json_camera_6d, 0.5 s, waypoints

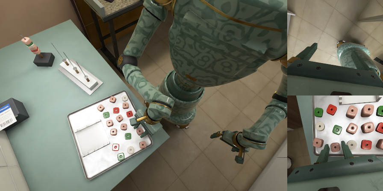R -18 162 616, -38 61 69, -62 -73 29, 39. L 423 253 719, -5 41 91, -84 -51 19, 110. Base. Camera 1413, 5 -41 -91
{"right": {"position": [-0.018, 0.162, 0.616], "rotation": [-0.682, 0.319, -0.658, -0.622, -0.727, 0.293], "gripper": 0.039}, "left": {"position": [0.423, 0.253, 0.719], "rotation": [-0.543, 0.757, -0.365, -0.839, -0.512, 0.186], "gripper": 0.110}, "base": [0.000, 0.000, 0.000]}

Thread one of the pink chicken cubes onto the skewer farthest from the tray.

{"right": {"position": [-0.018, 0.165, 0.624], "rotation": [-0.683, 0.319, -0.657, -0.622, -0.726, 0.294], "gripper": 0.039}, "left": {"position": [0.423, 0.253, 0.719], "rotation": [-0.543, 0.756, -0.365, -0.839, -0.512, 0.186], "gripper": 0.110}, "base": [0.000, 0.000, 0.000]}
